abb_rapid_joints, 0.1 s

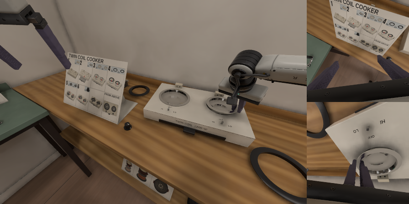R joints 112 29 -113 86 -102 86 -88, 609 -257 103, 37 -39 -84, 62 78 -9, 11. L joints -6 118 41 101 109 -100 46, 407 424 315, 34 17 -93, 35 -94 -4, 128. Torso joints 326. Base. Head 13 37. Camera 155 19 428, 77 18 -61, 23 -97 0
T_ROB_R: MoveAbsJ [111.5,29.1,-112.7,85.7,-102.3,85.9,-87.6], vmax, fine, tool0;
T_ROB_R: g_MoveTo 11.4;
T_ROB_L: MoveAbsJ [-5.7,118.2,40.8,101.5,108.7,-100.5,45.9], vmax, fine, tool0;
T_ROB_L: g_MoveTo 128.0;
Set_torso [325.7];
Set_base [0.0,0.0,0.0];
Set_head [13.1,37.3];

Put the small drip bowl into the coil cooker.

T_ROB_R: MoveAbsJ [110.6,28.7,-112.9,85.4,-102.8,85.3,-87.1], vmax, fine, tool0;
T_ROB_R: g_MoveTo 0.0;
Set_base [-0.2,0.0,0.0];
